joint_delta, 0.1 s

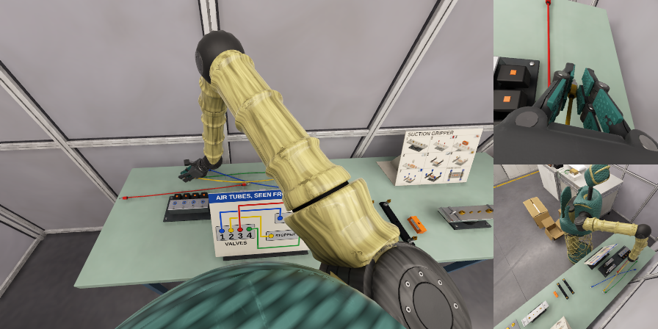R joints 112 1 2 97 118 -39 15, 835 -78 84, 48 58 -65, 77 -64 0, 16. Torso joints 845. Base. Head -30 46. Camera 120 -41 834, 60 -35 -72, -50 -87 0

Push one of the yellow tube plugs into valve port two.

R522458513488515610568484 B500500500
